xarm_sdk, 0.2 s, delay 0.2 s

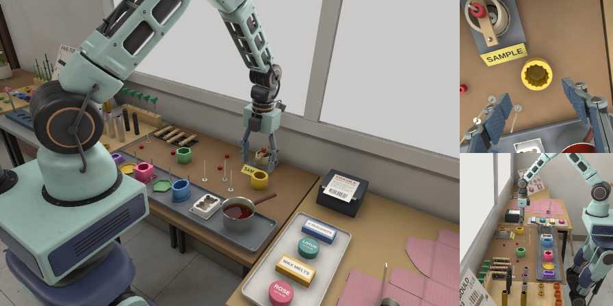R 515 -137 103, 0 0 -100, 0 -100 0, 80. Base. Camera -229 -519 634, 72 47 -52, 56 -83 3
arm.set_servo_cartesian([514.9, -137.3, 103.3, 179.9, 0.1, 0.1])
arm.set_gripper_position(491)
base.move(0.0, 0.0, 0.0)

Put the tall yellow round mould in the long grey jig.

arm.set_servo_cartesian([528.9, -142.0, 89.2, 179.4, 0.0, 0.1])
base.move(0.0, -0.1, 0.0)
